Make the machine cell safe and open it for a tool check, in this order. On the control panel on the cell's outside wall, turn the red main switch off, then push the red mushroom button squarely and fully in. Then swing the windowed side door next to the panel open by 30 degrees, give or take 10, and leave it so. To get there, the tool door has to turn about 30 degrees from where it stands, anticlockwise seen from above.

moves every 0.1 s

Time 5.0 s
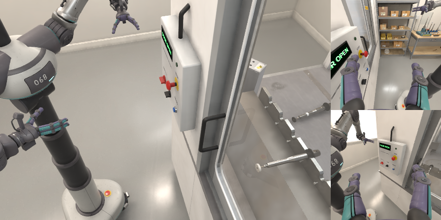C549 R422644369554518582584490447083t500450596i508549597m492549597e345627341 L457662498522524405403509480083t500550596i508451597m492451597e434610503

hold
R500501500 L500502500
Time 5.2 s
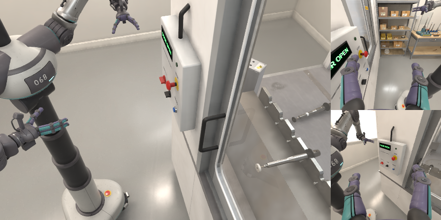C549 R422644369554518582584490447083t500450596i508549597m492549597e345627341 L457662498522524405403509480083t500550596i508451597m492451597e434610503

R500506500e500506500 L500506500e500506500
R500513500e500513500 L500512500e500513499
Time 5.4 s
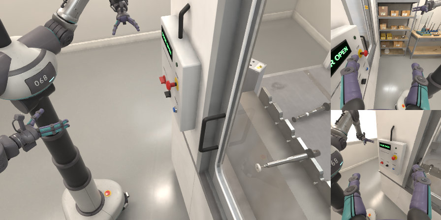C549 R422647369554518582584490447083t500450596i508549597m492549597e345628341 L457664498522524405403509480083t500550596i508451597m492451597e434611503

R500518500e500519500 L500518500e500518500
R500522500e500521500 L499522500e500521502
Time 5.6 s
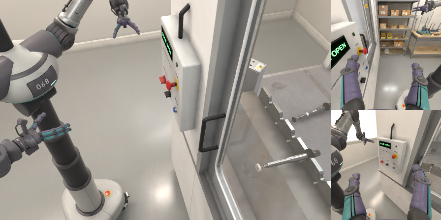C549 R422651369554518582584490447083t500450596i508549597m492549597e345632341 L457668498522524406403509480083t500550596i508451597m492451597e435615503

R500525500e500522499 L499525500e501523503
R500522500e500520500 L500522500e501521501
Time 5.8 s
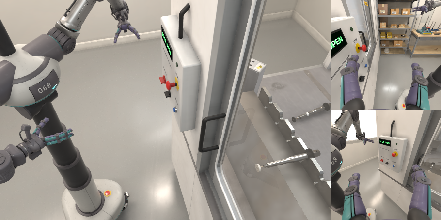C549 R422657369554518582584490447083t500450596i508549597m492549597e345637341 L457674498522524405403509480083t500550596i508451597m492451597e435620504

R499519500e500519500 L500519500e500519500
R499519500e500519500 L500519500e500519500
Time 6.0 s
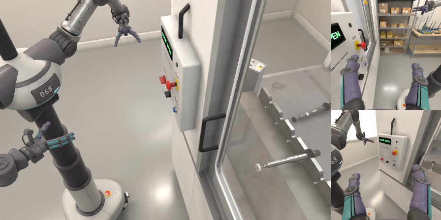C549 R422660369554518582584490447083t500450596i508549597m492549597e345642341 L457677498522524405403509480083t500550596i508451597m492451597e435625504

R500518500e500519500 L500518500e500519500
R500518500e500519500 L500518500e500519500
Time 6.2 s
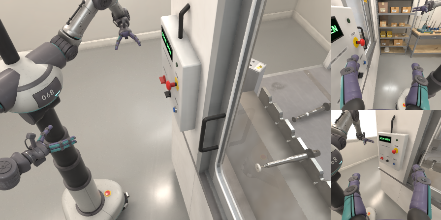C549 R422664369554518582584490447083t500450596i508549597m492549597e345646341 L457681498522524405402509480083t500550596i508451597m492451597e435629504

R500518500e500519500 L500518500e500519499
R500519500e500520500 L500519500e500520500
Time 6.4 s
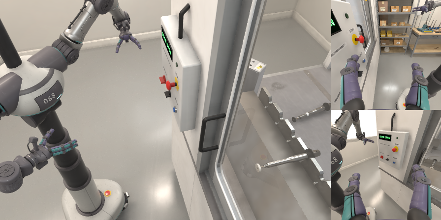C549 R422669369554518582584490447083t500450596i508549597m492549597e345650341 L457687498522524405403509480083t500550596i508451597m492451597e435633504

R500519500e500520500 L500519500e500520500
R500519500e500519500 L500519500e500520500
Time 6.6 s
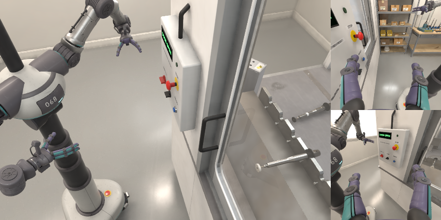C549 R422674369554518582584490447083t500450596i508549597m492549597e345655341 L457691498522524405403509480083t500550596i508451597m492451597e435638504

R500519500e500519500 L499519500e500520500
R500520500e500520500 L499520500e500520500
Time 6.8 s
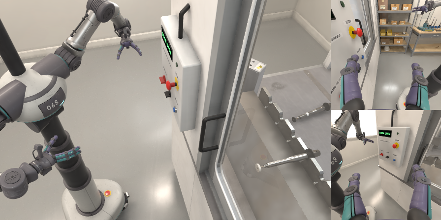C549 R422677369554518582584490447083t500450596i508549597m492549597e345659341 L457694498522524405403509480083t500550596i508451597m492451597e435642504

R499520500e500520500 L500520500e500520500
R499518500e499519500 L500518500e500519500
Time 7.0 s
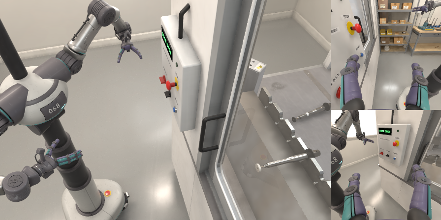C549 R422681369554518582584490447083t500450596i508549597m492549597e345663341 L457699498522524405403509480083t500550596i508451597m492451597e435646504

R500514500e499517501 L500514501e499517498
R500509500e500513501 L500508500e498512497
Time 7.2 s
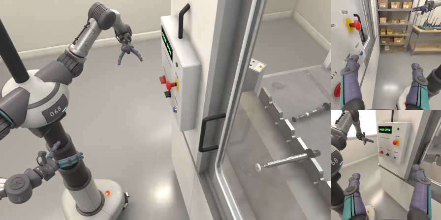C549 R422685369554518582584490447083t500450596i508549597m492549597e345667341 L457702498522524405402509480083t500550596i508451597m492451597e435650504

L500503500
hold
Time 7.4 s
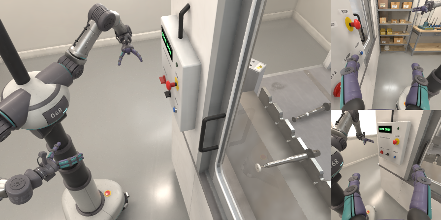C549 R422685369554518582584490447083t500450596i508549597m492549597e345669341 L457703498522524405403509480083t500550596i508451597m492451597e434651503

hold
hold
hold
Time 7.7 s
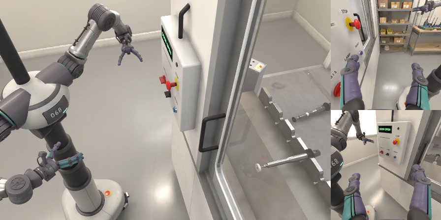C549 R422686369554518582584490447083t500450596i508549597m492549597e345669341 L457703498522524405403509480083t500550596i508451597m492451597e434651503

R499500500 L503505497505498501500t500497500i500503500m500503500
R498500499 L507510494510496501500t500494500i500506500m500506500
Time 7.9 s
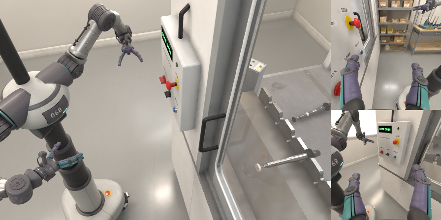C549 R422686369554518582584490447083t500450596i508549597m492549597e345669341 L458704497523527407403509479083t500549596i508452597m492452597e435651502

R497501498501500500500 L510514492514494501500t500491500i500509500m500509500
R496501498 L511516491516493502500t500490500i500510500m500510500
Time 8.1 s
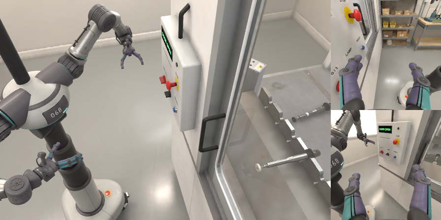C549 R422686369554517582584491447083t500450596i508549597m492549597e344669341 L460707496527537411404511476076t500544596i508457597m492457597e436650499

R495501498501499499500 L512516491517493502500t500490500i500511500m500511500
R495501498 L512516491517493502500t500492500i500511500m500511500
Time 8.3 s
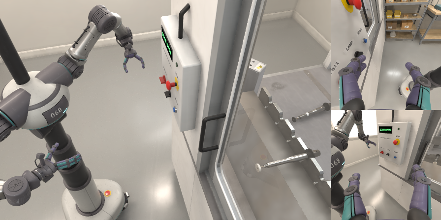C549 R421686369553516583585491447083t500450596i508549597m492549597e343670341 L463711494531548418405512472063t500538596i508463597m492463597e437649494

R496501498 L512516490516493502500t500494500i500511500m500511500
R496501498 L512516490516493502500t500495500i500511500m500511500
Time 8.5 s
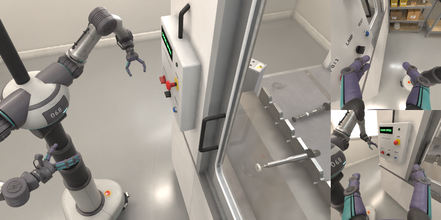C549 R420686368553516583585490448083t500450596i508549597m492549597e343670341 L466714492534558426406515468052t500533596i508470597m492470597e438648489

R496501498501500500500 L512516491517492502500t500495500i500511500m500511500e507500470
R496501498 L512515491517492501500t500493500i500505500m500505500
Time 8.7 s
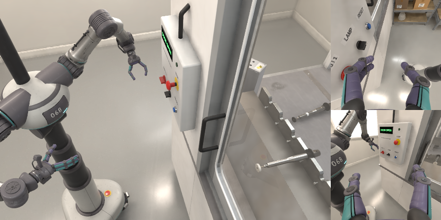C549 R419686368553516583585490448083t500450596i508549597m492549597e342671341 L468717490536565434407517466045t500531596i508475597m492475597e440648482

R496501498 L512514490517492501500t500492500i500504500m500504500
R496501498501500500500 L511514491516492502500t500492500
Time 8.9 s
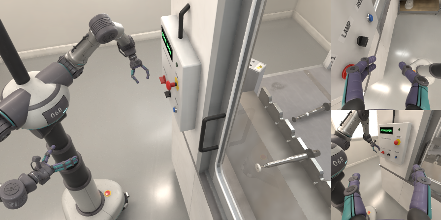C549 R418687367553515583585491447083t500450596i508549597m492549597e341671340 L470721488539574445409520463038t500527596i508479597m492479597e440648476

R495501498 L510513491516492501500t500497499i500506499m500506499
R495501498501499499500 L510512491516492501500t500486496i500513496m500513496
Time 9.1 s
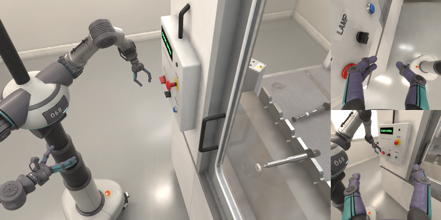C549 R417687367553514583585491447083t500450596i508549597m492549597e340672340 L473724486541580457412524460031t500523596i508480597m492480597e441649469

R496501497 L509511491516492501500t500498500i500501500m500501500
R496501497 L508511491516492501500i500496501m500496501
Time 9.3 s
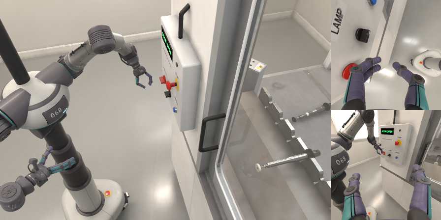C549 R416687366553513584585491448083t500450596i508549597m492549597e339673340 L476727484543586473414530457017t500516595i508487595m492487595e440650461

R496500498 L507510492516492501500
R495500498 L507509493516492501500
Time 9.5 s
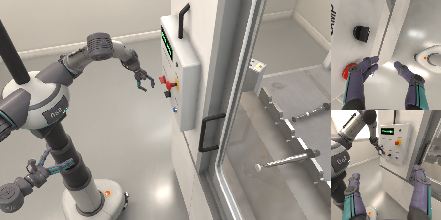C549 R415687365553513584585491448083t500450596i508549597m492549597e339673340 L477730483544589487417534456026t500520596i508482597m492482597e439653454

R495501498501500500500 L506508493516492500500
R495501498 L504507493516492500500
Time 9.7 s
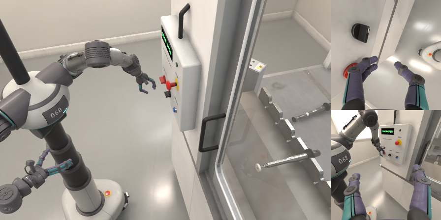C549 R414687365553513584585491448083t500450596i508549597m492549597e338674340 L479732481544590501420539455028t500520596i508481597m492481597e438656447

R495501498 L503507495516492500500e491508480
R495501498 L503506497516492500500e492504487
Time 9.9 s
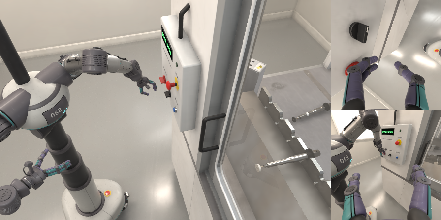C549 R413688364553513584585491448083t500450596i508549597m492549597e337675340 L479733480543589514422545456028t500520596i508481597m492481597e436658442

R495501498501500500500 L502505498517492499500e492506486
R495501498 L501504498517493498500e493508486
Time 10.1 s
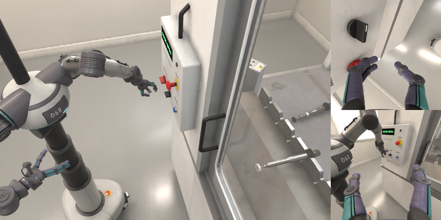C549 R412688364553512584585492448083t500450596i508549597m492549597e336676340 L480734480542586528425551457028t500520596i508481597m492481597e434659439

R494501497 L501503499517494497500e495509488
R494501497 L502502501516495496500
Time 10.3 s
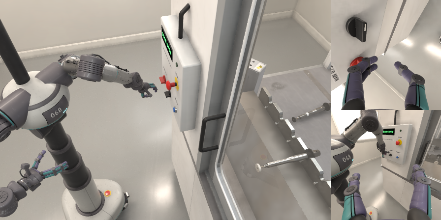C549 R411688363553512584585492448083t500450596i508549597m492549597e334677340 L480735480542582538428556460028t500520596i508481597m492481597e433661436

R494502498501499500500 L503501504514496495500
R494502497 L504499506513498495500
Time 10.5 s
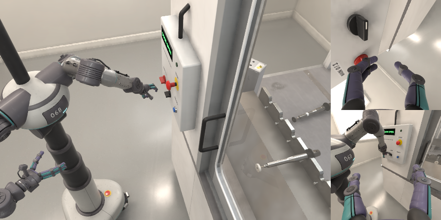C549 R409689363552511584585492448083t500450596i508549597m492549597e334678340 L481735481544574551432564465028t500520596i508481597m492481597e432664433

R494501497 L502499509512499494500e504506500
R494501497 L501501509510502490500e516488521
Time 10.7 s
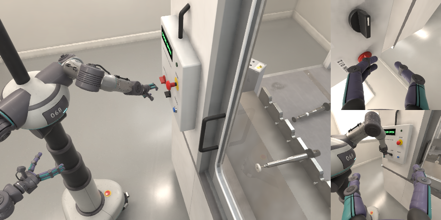C549 R409689362552511585585492448083t500450596i508549597m492549597e332679340 L481735482545569557434568469028t500520596i508481597m492481597e432666432

R494501498501500500500 L503502507508507484500e521486528
R495501499 L502502505505509482500e518498520
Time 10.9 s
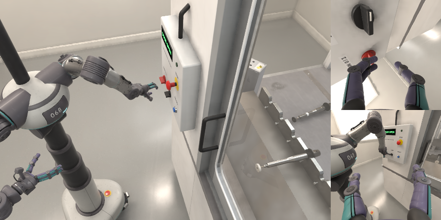C549 R407689361552511585585493448083t500450596i508549597m492549597e331680341 L482735484555558560442578478028t500520596i508481597m492481597e437663439

R495501498 L498502507505508483500
R496501497 L497502509504509484500
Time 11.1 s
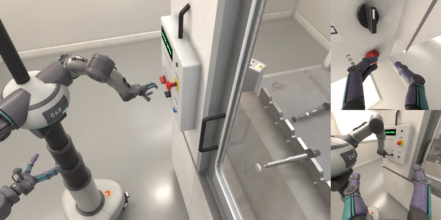C549 R406690361552510585585493448083t500450596i508549597m492549597e330681341 L482736485563551559449584483028t500520596i508481597m492481597e440665441

R497501498 L497501511503509484500
R497501499500500501500 L496500513502510484500
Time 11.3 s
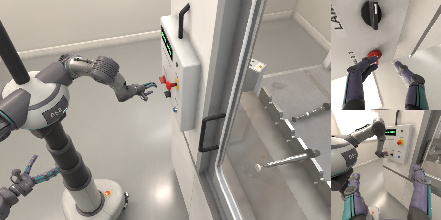C549 R405690360552510585585493448083t500450596i508549597m492549597e330682341 L481736487573541555458590488028t500520596i508481597m492481597e444669442

R496501499e497508500 L495500513502510485500
R496501498 L495500513502510485500
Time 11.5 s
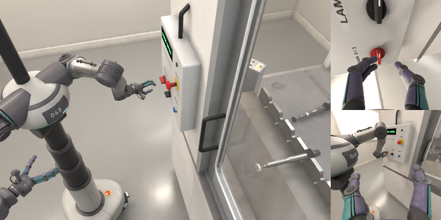C549 R404690360552511585585494448083t500450596i508549597m492549597e329684341 L480736491583529548471595493028t500520596i508481597m492481597e447675444

R497501498 L495500513502511486500e511536504
R498500499501500500500 L495500512501510488500e508534504
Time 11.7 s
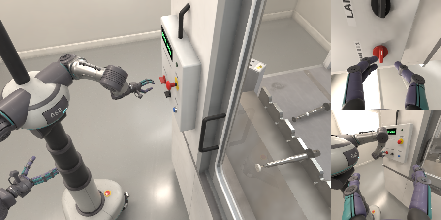C549 R404691359552511585585494448083t500450596i508549597m492549597e329684341 L479736493589519542481598496028t500520596i508481597m492481597e449682445

R498500499 L496500510501508490500
R498500499 L497499507501506492500
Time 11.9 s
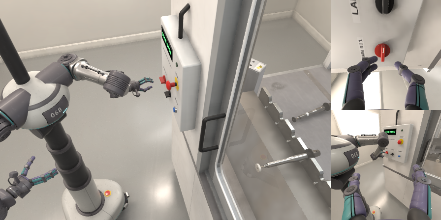C549 R403691359552510585585494448083t500450596i508549597m492549597e328685341 L478736496593512536488599498028t500520596i508481597m492481597e451689446

L498499504501504495500
L499500503500501497500
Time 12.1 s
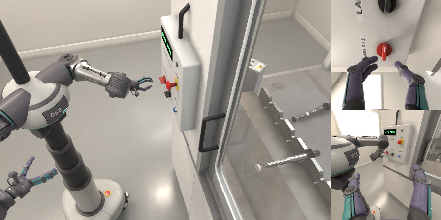C549 R403691359552510585585494448083t500450596i508549597m492549597e328685341 L478736496594508533492600499028t500520596i508481597m492481597e452692447

hold
hold
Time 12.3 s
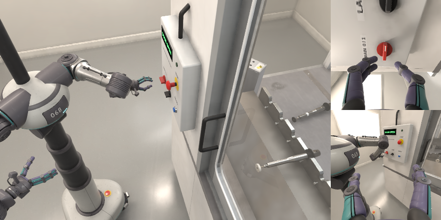C549 R403691359552510585585494448083t500450596i508549597m492549597e328685341 L478736497594507533494600498028t500520596i508481597m492481597e452692448

L514499506t500499500i500501500m500501500
L527499511501501500500t500495500i500504500m500504500
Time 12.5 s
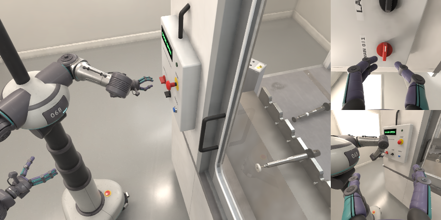C549 R403691359552510585585494448083t500450596i508549597m492549597e328685341 L480736498594507533494600498028t500520596i508481597m492481597e452692449

R500500500 L527500511t500494498i500504499m500504499
L521501508500500500500t500485495i500512497m500512497
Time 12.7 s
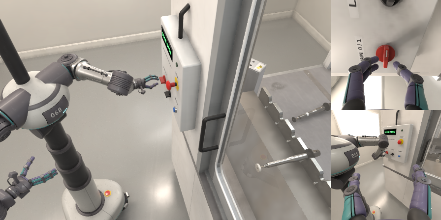C549 R403691359552510585585494448083t500450596i508549597m492549597e328685341 L485736500594506532494600499023t500518596i508483597m492483597e453691451

L514500505t500498500i500502500m500502500
L508500503t500498502i500503501m500503501
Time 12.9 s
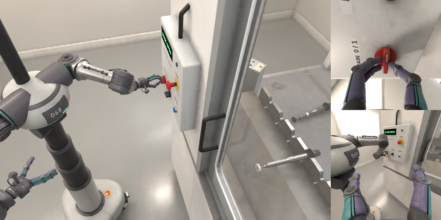C549 R403691359552510585585494448083t500450596i508549597m492549597e328685341 L489736501594506533494600499010t500510594i508489595m492489595e454691452

L504500502t500505502i500502501m500502501
Li500504501m500504501
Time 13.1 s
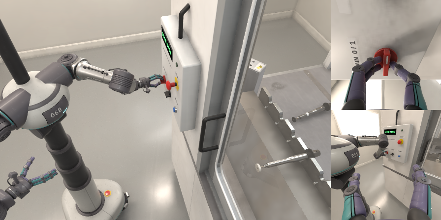C549 R403691359552510585585494448083t500450596i508549597m492549597e328685341 L491736502594506533494600499012t500512596i508488597m492488597e454691452

Li500505500m500505500
Lt500501500i500505500m500505500
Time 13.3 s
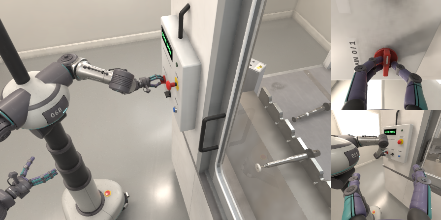C549 R403691359552510585585494448083t500450596i508549597m492549597e328685341 L491736502594506533494600499012t500514596i508491597m492491597e454691452

Lm500506500
L500500500498500500500t500490497i500508497m500508497
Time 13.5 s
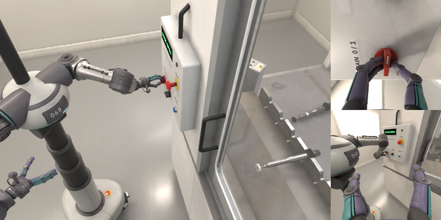C549 R403691359552510585585494448083t500450596i508549597m492549597e328685341 L491736502594506533494600499011t500514596i508492598m492493598e454691452

L500500500489499497500t500478489i500517490m500517490
L500501500478498493500t500472479i500524483m500524482
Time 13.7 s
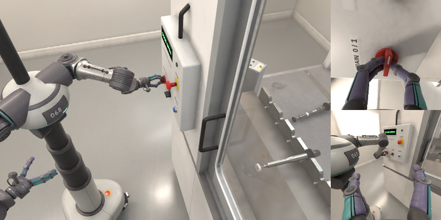C549 R403691359552510585585494448083t500450596i508549597m492549597e328685341 L491736502594507533497599488004t500509594i508495596m492493597e454689453

L500501500465498488500t500474479i500524483m500525481
L499501500455497484500t500474479i500524484m500528480
